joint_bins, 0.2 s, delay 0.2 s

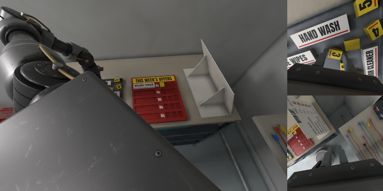R joints -55 147 68 82 -75 26 114, 624 -274 470, 23 19 -96, 47 -88 -6, 20. L joints 51 88 -103 104 -39 -13 -62, 241 586 24, 0 0 -100, 31 -95 0, 48. Torso joints 838. Base. Head 44 58. Camera 100 48 720, 38 37 -85, 70 -72 0

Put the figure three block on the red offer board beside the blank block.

128 128 128 128 128 128 128 47 128 128 128 128 128 128 128 72 128 128 128 128 128 128
